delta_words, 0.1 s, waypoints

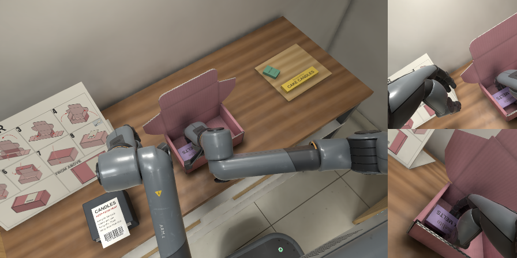R -55 832 385, 0 100 0, -51 0 86, 46, tips 17 13 123, 26 76 125, 6 76 125, -14 43 57. L -195 659 304, 9 99 14, 51 7 -86, 33, tips 17 -22 123, 26 -71 124, 6 -72 124, -13 -40 67. Base. Camera 858, -7 88 48, 100 7 0

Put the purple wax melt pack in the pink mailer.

R right 2 down 7 tipaway 0 close 14t502522496i499490499m500490498r500500500 L right 0 cw 1 close 1t500500500i500500500m500500500r500500500 B500500500
